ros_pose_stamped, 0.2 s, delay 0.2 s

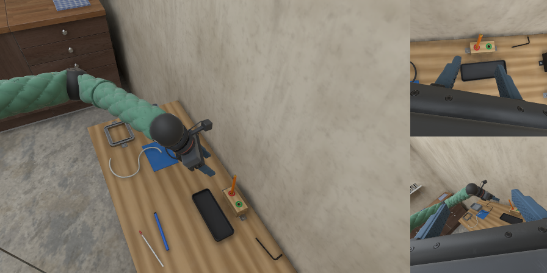R 509 -368 553, 61 79 -7, 75 -60 -28, 110. L 798 14 246, 54 -16 -83, -30 -96 -1, 60. Camera 520 -444 956, 34 58 -74, 88 -46 3
right_pose: {position: {x: 0.5088, y: -0.3679, z: 0.5529}, orientation: {x: -0.695, y: -0.228, z: -0.563, w: 0.385}}
right_gripper: {position: 0.1100}
left_pose: {position: {x: 0.7975, y: 0.0136, z: 0.2459}, orientation: {x: 0.944, y: -0.144, z: 0.293, w: 0.041}}
left_gripper: {position: 0.0602}

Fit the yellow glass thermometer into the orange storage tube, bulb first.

finished: true
